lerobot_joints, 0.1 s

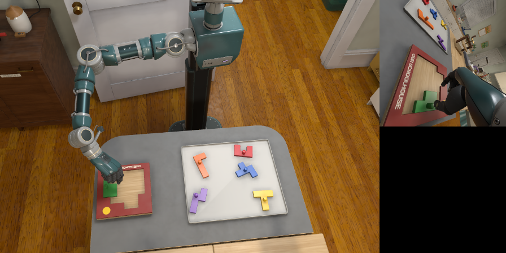R joints 39 91 -53 81 135 -49 -97, 491 -515 87, 35 -14 -93, 51 86 7, 25, tips 15 18 125, 15 73 125, 6 43 72, -10 41 63, -22 40 57. Torso joints 726. Base. Camera 1024 -353 1260, -51 14 -85, 23 97 3
{"j1.pos": 38.8, "j2.pos": 90.6, "j3.pos": -52.8, "j4.pos": 80.6, "j5.pos": 134.7, "j6.pos": -48.6, "j7.pos": -96.8, "grip.pos": 26, "thumb_x.pos": 14.8, "thumb_y.pos": 18.4, "thumb_z.pos": 124.6, "index_x.pos": 15.2, "index_y.pos": 73.3, "index_z.pos": 125.3, "middle_x.pos": 6.3, "middle_y.pos": 42.9, "middle_z.pos": 71.8, "ring_x.pos": -9.7, "ring_y.pos": 40.9, "ring_z.pos": 63.1, "little_x.pos": -21.5, "little_y.pos": 39.9, "little_z.pos": 57.3, "t1.pos": 726.0, "forward.pos": 0.0, "left.pos": 0.0, "turn_left.pos": 0.0}

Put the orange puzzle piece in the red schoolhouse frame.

{"j1.pos": 38.5, "j2.pos": 92.1, "j3.pos": -52.2, "j4.pos": 89.7, "j5.pos": 131.7, "j6.pos": -46.5, "j7.pos": -92.2, "grip.pos": 26, "thumb_x.pos": 14.9, "thumb_y.pos": 19.1, "thumb_z.pos": 124.7, "index_x.pos": 15.3, "index_y.pos": 74.5, "index_z.pos": 125.2, "middle_x.pos": 6.3, "middle_y.pos": 43.9, "middle_z.pos": 73.8, "ring_x.pos": -9.7, "ring_y.pos": 40.9, "ring_z.pos": 65.1, "little_x.pos": -21.4, "little_y.pos": 39.9, "little_z.pos": 58.2, "t1.pos": 725.9, "forward.pos": 0.0, "left.pos": 0.0, "turn_left.pos": 0.0}
